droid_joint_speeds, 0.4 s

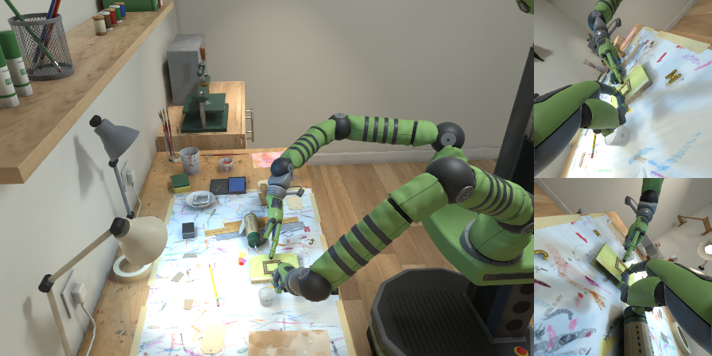R joints 21 81 67 77 -67 36 -51, 755 83 15, 35 21 -91, 1 97 22, 0, tips 35 92 109, 30 123 142, 5 30 68. L joints 13 46 -12 80 55 56 -145, 741 322 15, 37 -17 -91, -12 97 -23, 0, tips 35 -91 108, 30 -121 143, 5 -30 68. Torso joints 332. Camera 791 1174 906, -3 -86 -51, -100 5 -1

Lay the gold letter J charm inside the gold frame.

[-0.04, 0.03, 0.23, -0.18, 0.17, 0.38, -0.31, 1.00, 0.000, 0.000, 0.000, -0.001, -0.002, 0.001, 0.000, 0.000, 0.000, -0.14, -0.25, -0.07, 0.28, 0.06, -0.13, 0.10, 1.00, 0.000, 0.000, 0.000, 0.000, 0.000, 0.000, 0.000, 0.000, 0.000, -0.002]
